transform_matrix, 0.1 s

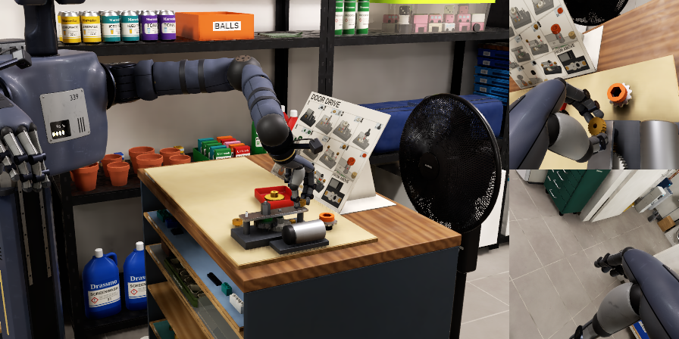R 454 -353 306, 0 0 -100, 100 0 0, 96, tips 15 -12 123, 21 106 124, 4 106 125, -13 107 122, -28 104 102. L 586 306 95, 1 0 -100, 0 -100 0, 20, tips 15 -29 124, 23 -63 125, 6 -64 125, -10 -40 64, -21 -39 57. Base. Camera 1283 -882 590, -55 78 -29, 82 58 0
right matrix: 0.000 1.000 -0.001 0.454 1.000 0.000 0.000 -0.353 0.000 -0.001 -1.000 0.306; gripper: 0.096; thumb: 0.015 -0.012 0.123; index: 0.021 0.106 0.124; middle: 0.004 0.106 0.125; ring: -0.013 0.107 0.122; little: -0.028 0.104 0.102
left matrix: 1.000 0.002 0.007 0.586 0.002 -1.000 0.002 0.306 0.007 -0.002 -1.000 0.095; gripper: 0.020; thumb: 0.015 -0.029 0.124; index: 0.023 -0.063 0.125; middle: 0.006 -0.064 0.125; ring: -0.010 -0.040 0.064; little: -0.021 -0.039 0.057
base: 0.000 0.000 0.000

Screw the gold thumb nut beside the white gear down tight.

right matrix: 0.000 1.000 0.000 0.454 1.000 0.000 0.000 -0.353 0.000 0.000 -1.000 0.306
left matrix: 0.993 -0.121 0.007 0.586 -0.121 -0.993 0.002 0.306 0.007 -0.002 -1.000 0.096; gripper: 0.005; thumb: 0.015 -0.037 0.122; index: 0.023 -0.058 0.124; middle: 0.006 -0.061 0.124; ring: -0.010 -0.040 0.061; little: -0.020 -0.040 0.055
